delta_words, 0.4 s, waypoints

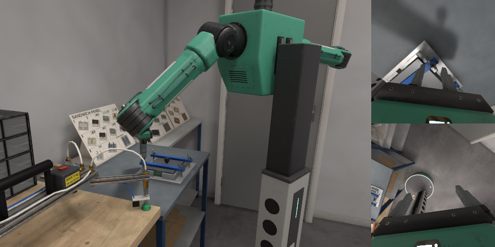R 516 89 1613, 0 100 -1, 93 0 36, 110. L -199 447 1199, 1 100 0, -36 0 93, 40. Base. Camera 550, 1 24 97, 100 -2 0

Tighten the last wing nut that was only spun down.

R right 0 tipaway 0 L down 2 near 1 ccw 6 B500500500
